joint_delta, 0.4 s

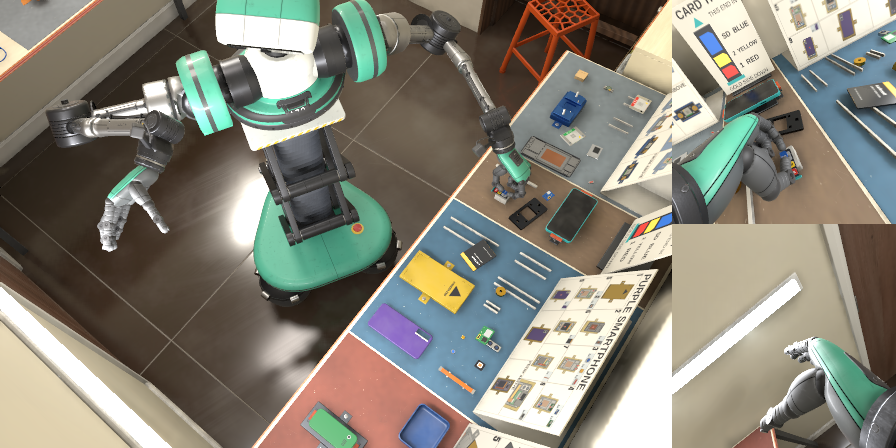R joints 30 98 13 135 52 -102 155, 437 -415 469, 92 -8 -38, -14 -98 -12, 96, tips 15 -12 123, 21 106 124, 4 106 125, -13 107 122, -28 104 102. L joints -28 54 29 114 47 -54 43, 425 468 25, 13 -21 -97, -86 -51 0, 3, tips 18 -33 107, 18 -59 109, 7 -44 68, -10 -42 60, -22 -41 55. Torso joints 246. Base. Camera 1095 -160 1461, -47 10 -88, 35 93 -8

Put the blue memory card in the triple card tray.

L505502488496497507500497t500498499i500503499m500500500r500500500l500500500 B500500500
